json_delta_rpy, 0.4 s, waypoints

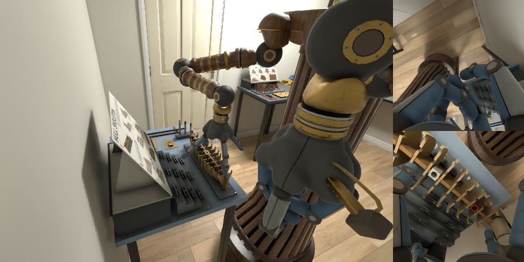R 449 -59 132, 6 -1 -100, 4 100 0, 195, tips 0 -110 179, 146 0 158, 0 109 179, -145 0 159. L 581 412 356, -1 0 -100, 94 35 -1, 5, tips 0 17 168, -25 0 113, -1 -7 177, 15 0 151. Base. Camera 812 545 645, -36 -80 -49, -92 39 4

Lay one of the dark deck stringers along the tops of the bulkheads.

{"right": {"position": {"x": 2.0, "y": -47.8, "z": 15.3}, "rotation": {"roll": 0.1, "pitch": 0.5, "yaw": -1.2}, "grip": 0.89, "thumb": {"thumb_x": 0.0, "thumb_y": 15.8, "thumb_z": -0.1}, "index": {"index_x": -0.4, "index_y": 0.0, "index_z": 0.8}, "middle": {"middle_x": 0.0, "middle_y": -12.9, "middle_z": -0.8}, "ring": {"ring_x": -1.3, "ring_y": 0.0, "ring_z": -1.1}}, "left": {"position": {"x": 0.1, "y": 0.2, "z": -0.1}, "rotation": {"roll": 0.1, "pitch": 0.0, "yaw": 0.0}, "thumb": {"thumb_x": 0.0, "thumb_y": 1.0, "thumb_z": 2.1}, "index": {"index_x": -1.1, "index_y": -0.1, "index_z": 0.5}, "middle": {"middle_x": 0.1, "middle_y": -0.7, "middle_z": -0.7}, "ring": {"ring_x": 2.4, "ring_y": 0.0, "ring_z": -2.2}}, "base": {"forward": 0.0, "left": 0.1, "turn_left": 0.0}}
